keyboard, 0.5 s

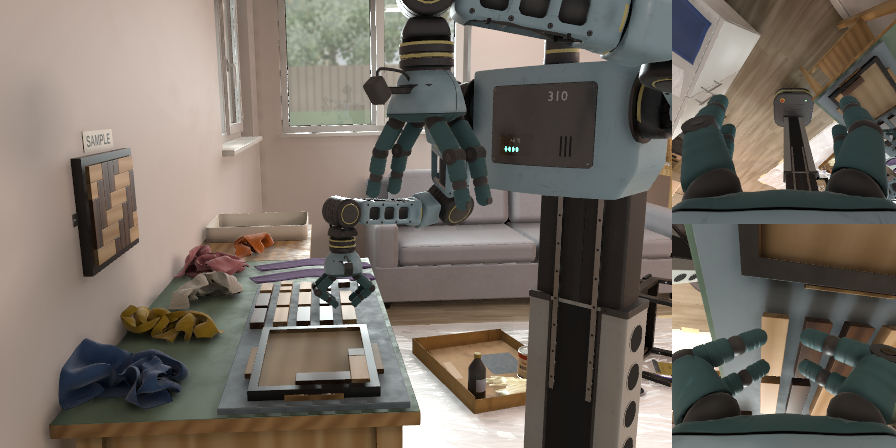R 7 444 1247, 0 100 -1, -99 0 -15, 28, tips 19 -22 109, 19 22 109, -19 23 109, -19 -23 109. L 101 95 661, 0 100 0, -66 0 75, 112, tips 19 66 131, 19 -66 131, -19 -66 131, -19 66 131. Camera 491, 0 20 98, 100 2 0

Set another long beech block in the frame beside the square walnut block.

R> d3 f2 w9 e2 x1
